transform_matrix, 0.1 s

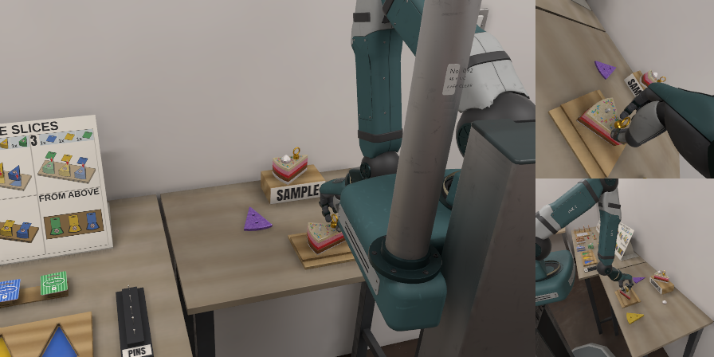R 404 109 72, 8 -7 -99, 92 39 4, 12, tips 15 28 124, 15 66 125, 7 43 74. Base. Camera -562 445 785, 84 -16 -51, -17 -98 2
matrix: -0.381 0.921 0.076 0.404 0.920 0.386 -0.071 0.109 -0.095 0.042 -0.995 0.072; gripper: 0.012; thumb: 0.015 0.028 0.124; index: 0.015 0.066 0.125; middle: 0.007 0.043 0.074
base: 0.000 0.000 0.000

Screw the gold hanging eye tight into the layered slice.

matrix: -0.327 0.944 0.040 0.405 0.944 0.329 -0.039 0.108 -0.050 0.025 -0.998 0.070; thumb: 0.015 0.027 0.124
